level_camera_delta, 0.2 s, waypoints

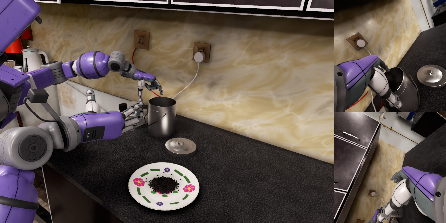R -111 208 531, 3 -13 99, 97 24 1, 96, tips 15 -12 123, 21 106 124, 4 106 125, -13 107 122. L -54 387 1073, 26 96 8, -91 27 -33, 62, tips 15 7 124, 15 -95 125, 6 -43 74, -10 -40 66. Camera 599, 2 40 92, 100 -5 0

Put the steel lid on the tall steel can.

R500500500 L511497464494487500483t500487500i500512500m500500500r500500500
